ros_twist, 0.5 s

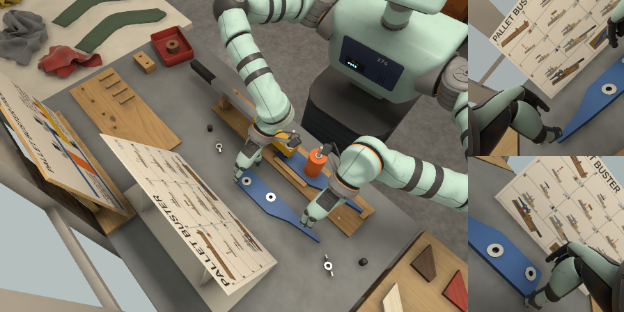R 604 -53 900, 0 0 -100, 100 -9 0, 46, tips 13 0 105, 12 79 106, 6 37 62. L 604 152 945, 0 0 -100, -100 3 0, 21, tips 13 -16 105, 13 -62 106, 5 -36 62. Base. Camera 898 191 1669, -35 -35 -87, -69 73 -1

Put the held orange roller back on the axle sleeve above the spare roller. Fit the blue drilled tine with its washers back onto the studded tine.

right_twist: {linear: {x: 0.000, y: 0.000, z: 0.000}, angular: {x: 0.00, y: 0.00, z: 0.00}}
right_gripper: {position: 0.046}
right_thumb: {thumb_x: 0.000, thumb_y: 0.000, thumb_z: 0.000}
right_index: {index_x: 0.000, index_y: 0.000, index_z: 0.000}
right_middle: {middle_x: 0.000, middle_y: 0.000, middle_z: 0.000}
left_twist: {linear: {x: 0.002, y: 0.001, z: -0.081}, angular: {x: 0.00, y: 0.00, z: 0.00}}
left_gripper: {position: 0.021}
left_thumb: {thumb_x: 0.000, thumb_y: 0.000, thumb_z: 0.000}
left_index: {index_x: 0.000, index_y: 0.000, index_z: 0.000}
left_middle: {middle_x: 0.000, middle_y: 0.000, middle_z: 0.000}
cmd_vel: {linear: {x: 0.000, y: 0.000}, angular: {z: 0.000}}
